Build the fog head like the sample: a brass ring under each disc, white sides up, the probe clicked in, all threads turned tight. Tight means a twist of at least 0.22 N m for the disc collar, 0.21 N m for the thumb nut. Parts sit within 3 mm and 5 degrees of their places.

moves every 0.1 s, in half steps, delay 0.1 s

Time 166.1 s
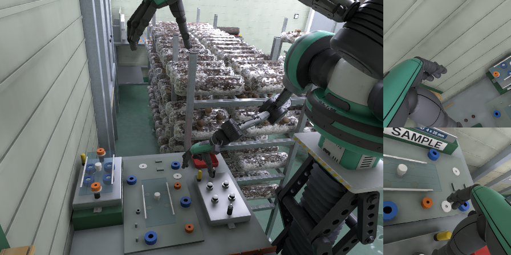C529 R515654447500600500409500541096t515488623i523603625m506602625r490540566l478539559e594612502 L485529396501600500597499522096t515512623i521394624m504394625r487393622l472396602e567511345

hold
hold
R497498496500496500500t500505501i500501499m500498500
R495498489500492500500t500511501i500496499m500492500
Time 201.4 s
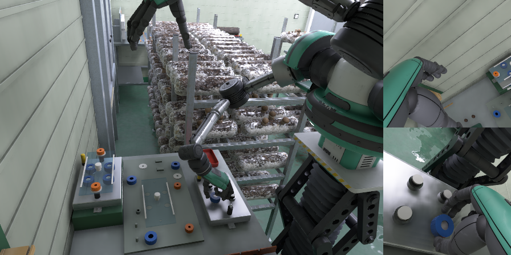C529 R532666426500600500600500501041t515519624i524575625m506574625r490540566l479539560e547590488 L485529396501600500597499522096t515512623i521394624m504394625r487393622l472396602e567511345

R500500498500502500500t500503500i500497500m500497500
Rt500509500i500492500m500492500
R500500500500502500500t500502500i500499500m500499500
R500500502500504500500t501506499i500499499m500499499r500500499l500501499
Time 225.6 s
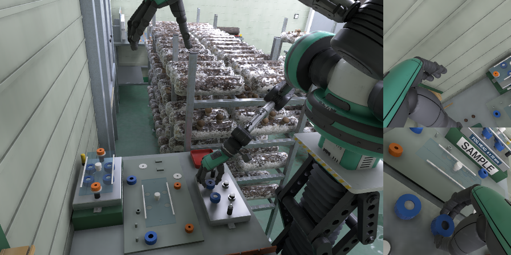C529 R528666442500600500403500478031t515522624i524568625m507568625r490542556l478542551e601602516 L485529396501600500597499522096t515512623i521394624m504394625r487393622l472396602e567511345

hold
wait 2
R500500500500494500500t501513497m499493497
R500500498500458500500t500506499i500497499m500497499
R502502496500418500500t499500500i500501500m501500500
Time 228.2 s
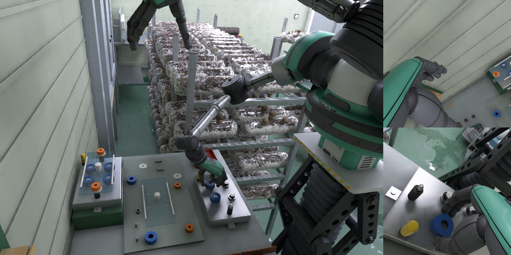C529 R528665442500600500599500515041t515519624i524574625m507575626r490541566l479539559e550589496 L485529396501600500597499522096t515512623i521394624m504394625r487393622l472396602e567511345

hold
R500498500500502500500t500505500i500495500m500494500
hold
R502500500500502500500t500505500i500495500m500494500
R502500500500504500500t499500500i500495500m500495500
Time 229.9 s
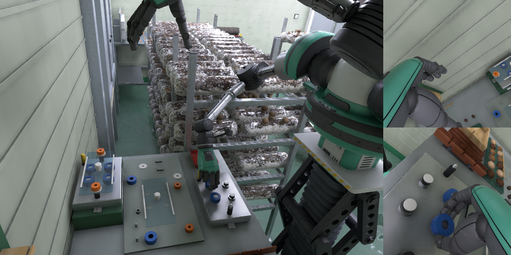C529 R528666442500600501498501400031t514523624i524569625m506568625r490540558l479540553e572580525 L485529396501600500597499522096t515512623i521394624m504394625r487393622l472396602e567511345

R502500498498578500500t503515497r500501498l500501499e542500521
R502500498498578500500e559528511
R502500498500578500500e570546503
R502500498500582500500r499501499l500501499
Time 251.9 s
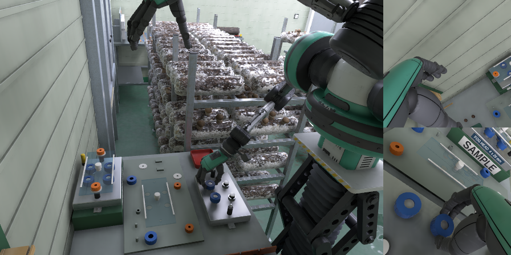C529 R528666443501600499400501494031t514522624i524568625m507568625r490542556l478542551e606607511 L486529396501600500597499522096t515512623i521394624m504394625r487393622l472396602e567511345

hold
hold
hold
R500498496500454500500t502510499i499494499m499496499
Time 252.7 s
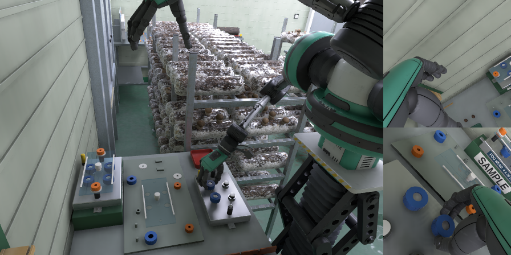C529 R528667442500600501423501436034t515521625i524569626m506570626r490542556l478542551e591592525 L485529397501600500597499522096t515512623i521394624m504394625r487393622l472396602e567511345

R502498502498410500500t500497500i500503500m500502500
R500498502498418500500t500496500i500504500m500503500e421442504
R500500502500420500500t500498500i500504500m500504500r500499502l500499501e433462492
R498500502500420500500t500501500r501497503
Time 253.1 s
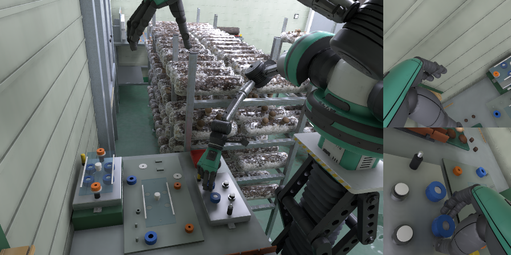C529 R528666443499600501474501404041t515517625i524573626m507573626r490542556l478542551e575579527 L486529396501600500597499522096t515512623i521394624m504394625r487393622l472396602e567511345

R500500498498414498500r500498506l501498505
R502500496498400498500r500499504l501499503
R502498496498388500500r500500503l501499506
R502498496500382500500r500501504
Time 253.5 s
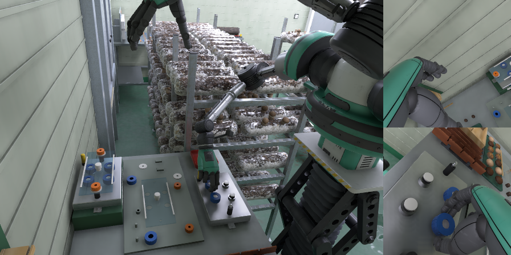C529 R528666443499600500550500414041t515519625i524575626m507575626r490540562l479540557e567585519 L485529396501600500597499522096t515512623i521394624m504394625r487393622l472396602e567511345

R502498498500382500500r500500504l500499504
R502498498502382500500l500500502e437518424
R502498500502382500500r500500502
R500498500502382500500
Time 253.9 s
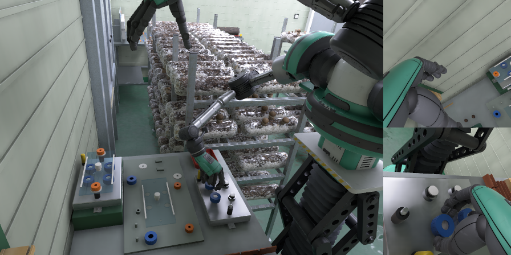C529 R528666442499600499595500470041t515519625i524575626m507575626r490540565l478539559e555589504 L485529396501600500597499522096t515512623i521394624m504394625r487393622l472396602e567511345

R500498500502400500500
R500500500504442500500
hold
R502500500
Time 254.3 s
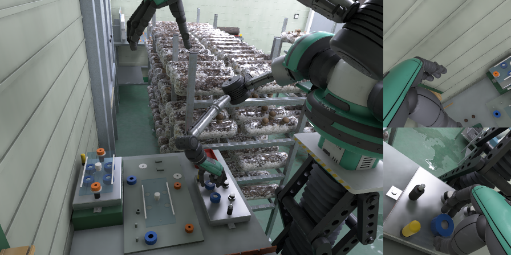C529 R528666442500600500599500515041t515519625i524575626m507575626r490540566l478539560e550589496 L485529396501600500597499522096t515512623i521394624m504394625r487393622l472396602e567511345

hold
Rt500505500i500494500m499494500
R500500500500502500500
Rt500505500i500494500m500494500
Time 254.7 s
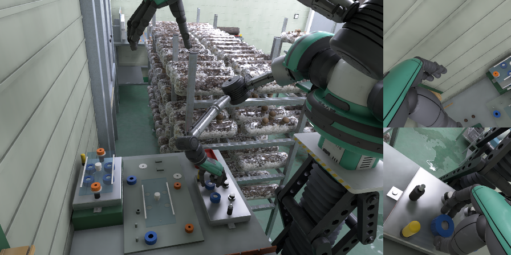C529 R528666442500600500599500514034t515522625i524570626m506570626r490540566l478539560e550590496 L485529396501600500597499522096t515512623i521394624m504394625r487393622l472396602e567511345

R500500500500502500500t500501499i500498499m500499499
R502500500500502500500t500506499i499497499m500497499r500500499
R500500500500504500500t501512498i499494499m500495498r500500497l501500497
R500500500500520500500t501516497i499493499m500493498
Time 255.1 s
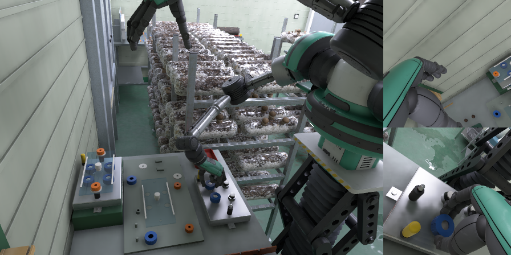C529 R528666442500600500599500512031t515523624i524569626m506569625r490540564l479539558e550590497 L485529396501600500597499522096t515512623i521394624m504394625r487393622l472396602e567511345

R500500498500560500500r500500497
R502500498500598500500t502515497i499492498m500492498r500500497l501500498e535494557
R502500498498614500500l500500498
R502500500498616500500r500500497l500500498
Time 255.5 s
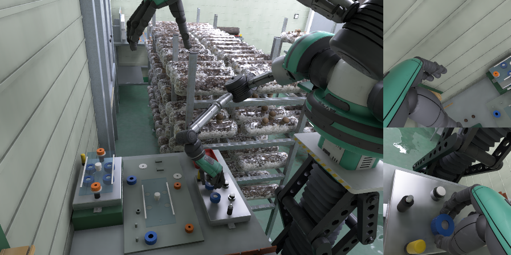C529 R528666442500600501590501456031t515523625i524568625m507568625r490540561l479540556e556589506 L485529396501600500597499522096t515512623i521394624m504394625r487393622l472396602e567511345

R500500500498616498500t502516496r500500497l500500498
R500500498500614498500
R500500500500614500500r500501497l500501498e554462567
R500500500500610500500
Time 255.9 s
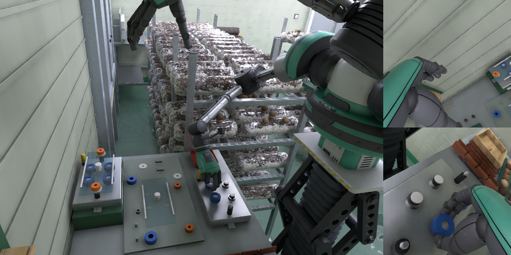C529 R528666442500600501528501404030t515523624i524568625m507568626r490540558l479540553e568584520 L485529396501600500597499522096t515512623i521394624m504394625r487393622l472396602e567511345

R502500500498598500500
R502500500498586500500r500501499l500501499e539484529
R502500498500580500500e550508518
R502500498500578500500e565534508
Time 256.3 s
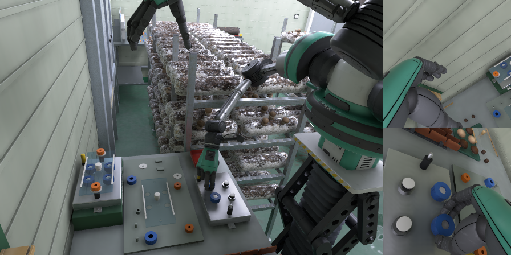C529 R528666442501600500458501409030t514523624i524568625m507569626r490542557l478541552e577581527 L485529396501600500597499522096t515512623i521394624m504394625r487393622l472396602e567511345

R502500498500578502500t504515496r499501499l500501499
R500500498500586502500e583568482
R500498498502600500500
R498498500502614500500
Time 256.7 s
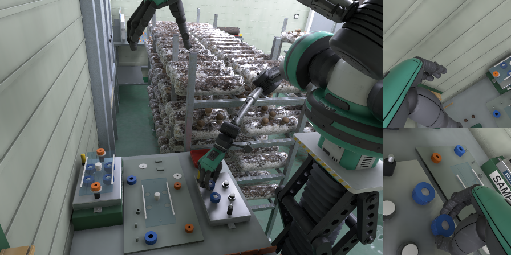C529 R528667442501600499417501445030t514523624i524568625m506568626r490542556l478542551e593594524 L485529396501600500597499522096t515512623i521394624m504394625r487393622l472396602e567511345

R498498502502618500500
R500496502502594500500
R500498502504550500500
hold
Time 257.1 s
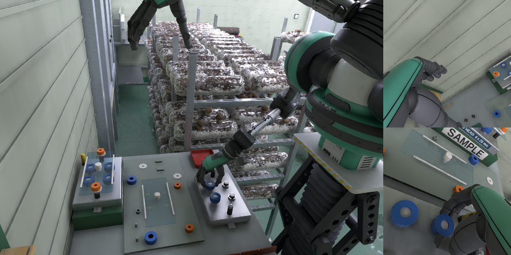C529 R528667443501600499400501504031t516523624i524568625m506568626r490542556l478542551e608610507 L486529396501600500597499522096t515512623i521394624m504394625r487393622l472396602e567511345

hold
hold
hold
R500498498500454502500t501512498i499494499m499495498r500501500
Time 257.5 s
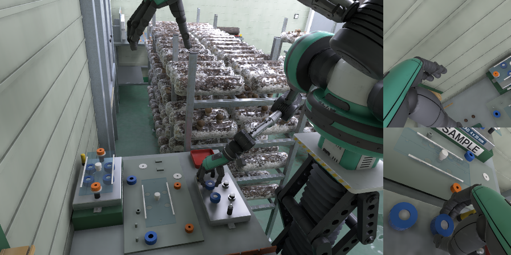C529 R528667443500600500400500503030t516523624i524568625m506568626r490542556l478542551e608610506 L486529396501600500597499522096t515512623i521394624m504394625r487393622l472396602e567511345

R500498496500406502500t500504500i500498500m500498500r500501500e433420598
R502498496500384500500t500499500i500501500m500501500r500499500
R502500498498386498500t500499500i500502500m501501500r500499500
R502500498498398498500t501498500i500502500m501502500
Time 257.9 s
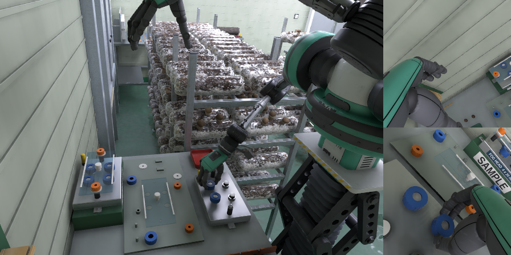C529 R528667442500600501429501430034t516521624i524570626m506570626r490542556l478542551e591592525 L485529397501600500597499522096t515512623i521394624m504394625r487393622l472396602e567511345

R502498500498410500500t500498500i500503500m501502500
R502498500498416500500t500496500i500504500m500504500e425442507
R502500502500420500500e435464492
R500500502500420500500t499499500i500503500m500503500r500499504l500499501
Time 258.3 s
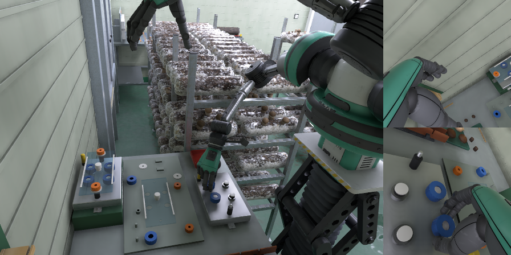C529 R528667443499600502480501402042t516517624i524574626m507574626r490542556l478542551e575580527 L486529396501600500597499522096t515512623i521394624m504394625r487393622l472396602e567511345

R500500498498414500500t499501500l501497503
R502500496498400500500r500499507l501498506
R502498496498388500500m500500499l501499504
R502498496500382500500r500500504l500500502
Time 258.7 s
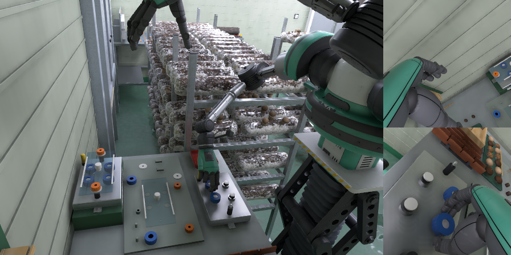C529 R528667443499600500541501409042t515518624i524575626m507575626r490540563l479540556e567585519 L485529397501600500597499522096t515512623i521394624m504394625r487393622l472396602e567511345

R502498496500382500500r500500502l500500502e435526425
R502498498502382500500r500500502
R502498500502382500500r500500502
R502500498502382500500l500500502
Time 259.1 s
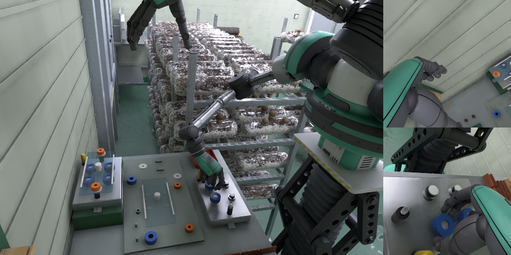C529 R528666442499600499595500469041t515518624i524575626m507574625r490540565l478540558e555589504 L485529396501600500597499522096t515512623i521394624m504394625r487393622l472396602e567511345

R500500500504400500500
R500498500504442500500
hold
R502500500
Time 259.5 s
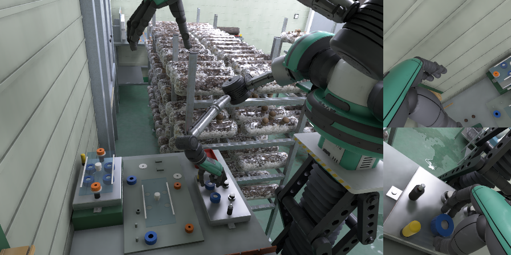C529 R528666442500600500599500515041t515518624i524575626m507574625r490540566l478540559e550589497 L485529396501600500597499522096t515512623i521394624m504394625r487393622l472396602e567511345

hold
Rl501499500
Rt500502500i499497500m500499500
Rt500505500i499494500m500495500
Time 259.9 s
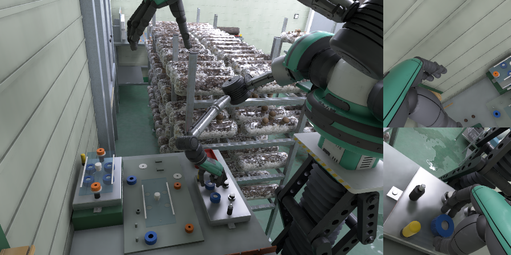C529 R528666443500600500599500515041t515519624i524575626m507574625r490540566l479539559e550590496 L485529396501600500597499522096t515512623i521394624m504394625r487393622l472396602e567511345

Ri500494500
R500500500500502500500t500505500i500494500m500495500
R500500500500504500500t500499500i500495500m500495500
Rt500504499i500497499m499499499
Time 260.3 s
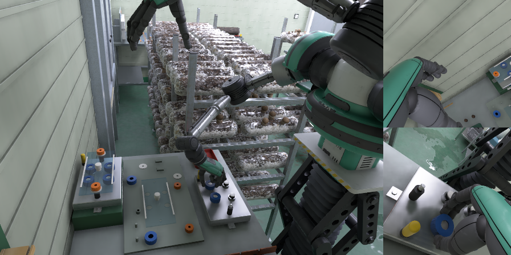C529 R528666442500600500599500513033t515521625i524569626m507569625r490540566l479539559e550590496 L485529396501600500597499522096t515512623i521394624m504394625r487393622l472396602e567511345

R500500500500506500500t500510498i499496499m499497499r500500498l500501498
R500502500500538500500t501516496i499494498m499495498r500500497l501500497
R500500498500582500500i499493498l501500497e527496546
R502500498500608500500t502515497i499492498m500494498r500500497l501500497
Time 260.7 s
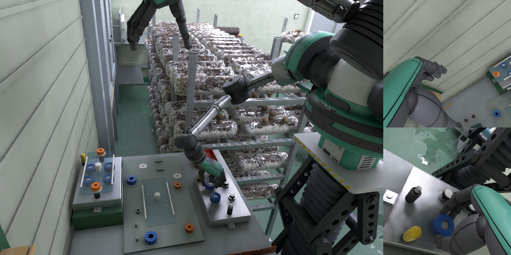C529 R528666442500600501599500485031t515523624i524569625m506569625r490540563l479539557e553590501 L485529396501600500597499522096t515512623i521394624m504394625r487393622l472396602e567511345

R502500498498614500500r500500497
R502500500498616500500l500500498
R500500500498616500500m500495499r500500497l500500498
R500500500500616500500e556464569
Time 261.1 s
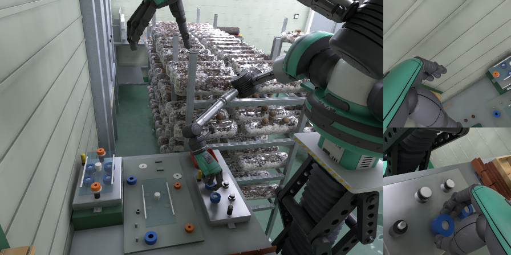C529 R528667442500600501556500417030t514523624i524568625m506568625r490540560l479539554e564587516 L485529396501600500597499522096t515512623i521394624m504394625r487393622l472396602e567511345

R500500500500614500500r500501497l500501498
R500500500500602500500
R502500500498590500500
R502500500498582500500m500494498r500501498l500501499e541496523
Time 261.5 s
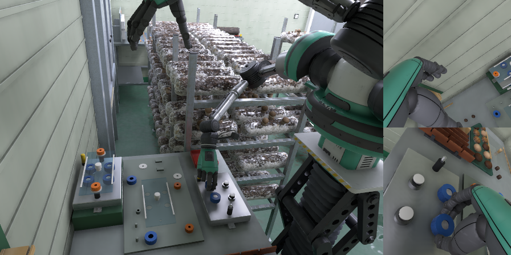C529 R528667443500600501485501401030t515523624i524568625m506569625r490541558l479540552e573580526 L486529396501600500597499522096t515512623i521394624m504394625r487393622l472396602e567511345

R502500498498578500500e559526513
R502500498500578500500e570546503
R500498498500582500500t504515497r499502499l500501499
R500498498502594500500
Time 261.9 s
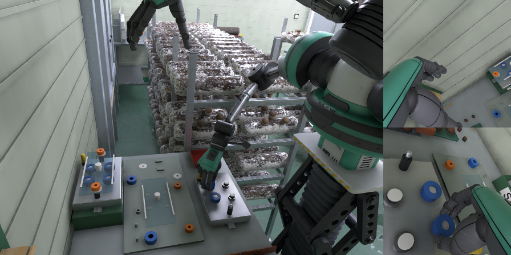C529 R528667442501600499429500430030t513523624i524568625m506569625r490543556l478542551e586587527 L485529396501600500597499522096t515512623i521394624m504394625r487393622l472396602e567511345

R498498500502608500500e606602439
R498498502502618500500
R498498504502612500500
R498498504502574500500t507515496
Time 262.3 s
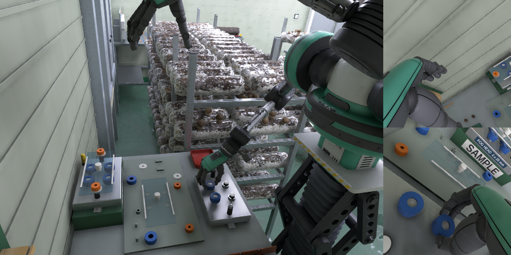C529 R528667442500600499400500498030t511523624i525568625m506569625r490543556l478542550e606607511 L486529396501600500597499522096t515512623i521394624m504394625r487393622l472396602e567511345

R500500500500492500500
R500500498t510515497i498492498
hold
hold
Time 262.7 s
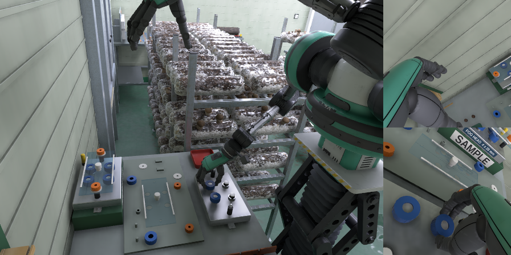C529 R528667443500600499401500487030t514522624i524568625m506568624r490543556l478542550e606606512 L485529397501600500597499522096t515512623i521394624m504394625r487393622l472396602e567511345

hold
R500500496500498500500t505513497i498493498m500497499
R500500496500490500500t502506499i499497499m500498499
R502500496500452500500t501500500i501500500m500501500
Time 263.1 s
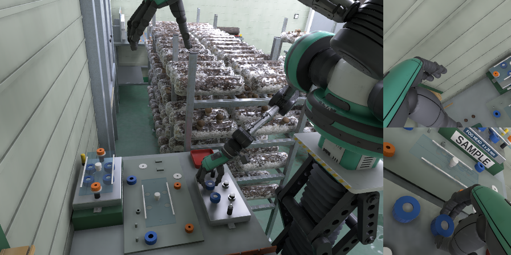C529 R528667442500600499402500481032t514522624i523569625m506568625r490543556l478542550e606605513 L486529396501600500597499522096t515512623i521394624m504394625r487393622l472396602e567511345

R503500494500414498500t500499500i501501500
R503500494500398498500t500498500i500502500m500501500
R502500498500402500500t500498500i500503500m500501500
R500500504500430502500t500496500i500505500m500504500
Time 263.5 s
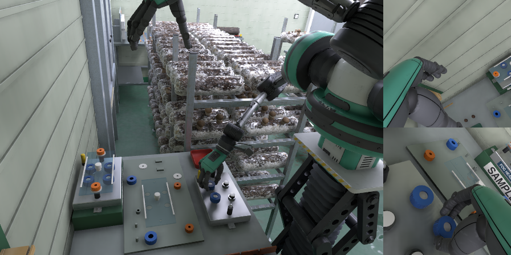C529 R528667442501600500436501423037t515519624i524571625m506570625r490543556l478542550e588589525 L485529396501600500597499522096t515512623i521394624m504394625r487393622l472396602e567511345

R497498506t500496500i500506500m500506500r500499502l500499501
Rt500497500r500498506l501498505
R502500500498500498500t501500500r500498504l501497505
Rt500501500r500499507l501499506
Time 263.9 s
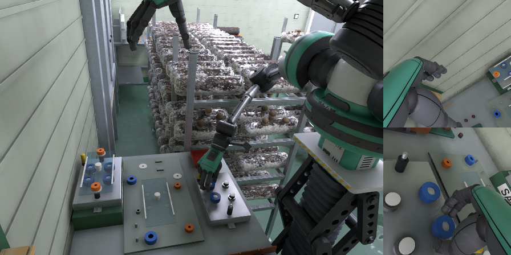C529 R528667442501600499442500419045t515516624i524576625m506576625r490541560l479539555e584586527 L486529396501600500597499522096t515512623i521394624m504394625r487393622l472396602e567511345

Rr500499505
Rt500502500i500499500r500499505l500500504
R498498500t500507500i500493500m501494500
Rt500511500i500489500m501489500
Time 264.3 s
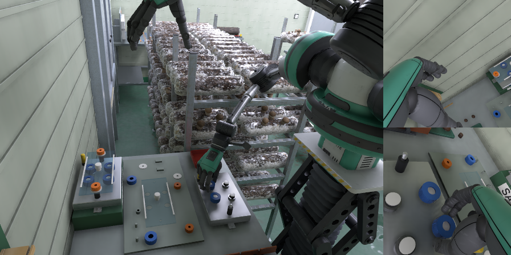C529 R528667442501600499441500419041t515519624i524574625m506575625r490540566l478539559e584586527 L485529396501600500597499522096t515512623i521394624m504394625r487393622l472396602e567511345

Rt500507499i499497500m500497500r500500499l501500500
Rt501517496i499496498m499496498r500500497l501500498
Rt503528491i498491497m499491496
Rt503532488i499487496m500487495r500500497l501500497
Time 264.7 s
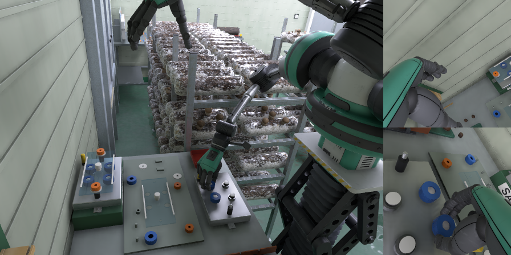C529 R528667442502600500441501419030t515524624i523568624m506570624r490540564l479539558e584585527 L486529397501600500597499522096t515512623i521394624m504394625r487393622l472396602e567511345

Rt503534488i499485496m500484494r500500497
Ri498484496m500483494l501500497
R496498498500510502500i498485496r500500497
R496498498500520500500t503534487m499484494l500500498
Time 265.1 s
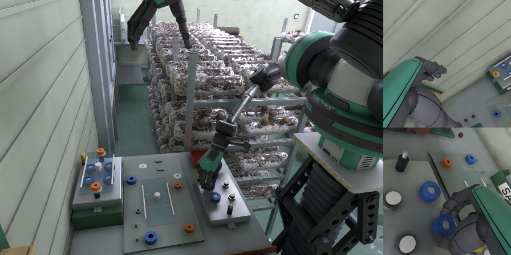C529 R528667442501600500438500422029t515524624i524567625m507569624r490540560l479539555e585586527 L485529396501600500597499522096t515512623i521394624m504394625r487393622l472396602e567511345

R498498498500526500500r500501497l500500498
R498498500500528500500
R496498500500528500500t506534487i498487496r500501498l500501498
R496498500500528500500
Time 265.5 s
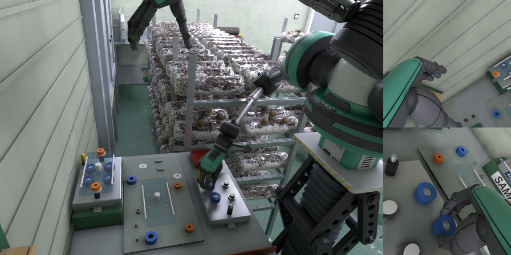C529 R529667442502600499425501434029t511524624i524566625m507570625r490541558l479540552e590590525 L486529396501600500597499522096t515512623i521394624m504394625r487393622l472396602e567511345

R496498501500524502500t509533488m499484494r500501498e519516492
R494498501500518502500t511532489i497489496m499485494l500501499
R494498501500512500500t512530490i497489497r500501499
R494498501500510500500t512529490i497490497m499486495r499502499l500501499
